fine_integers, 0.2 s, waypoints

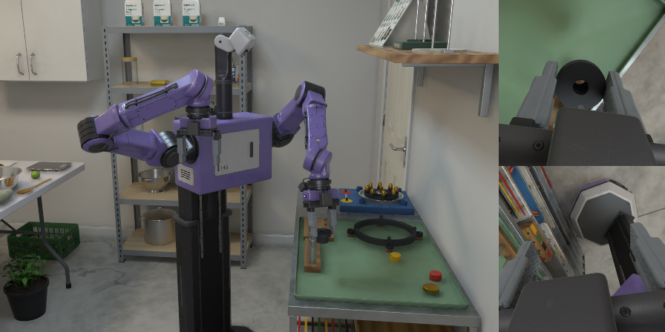R 345 -296 358, 0 0 -100, -81 -59 0, 94. L 586 -27 146, 25 -10 -96, -36 -93 0, 49. Base. Camera 1546 -1046 705, -76 59 -25, 61 79 0
34549,-29622,35806,-28006,14212,19,9400,58586,-2740,14561,30125,-5527,4117,4856,0,0,0

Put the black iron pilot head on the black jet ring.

34532,-29583,35840,-28012,14215,-5,9400,55893,3182,15394,30728,-2955,4043,3843,0,0,1
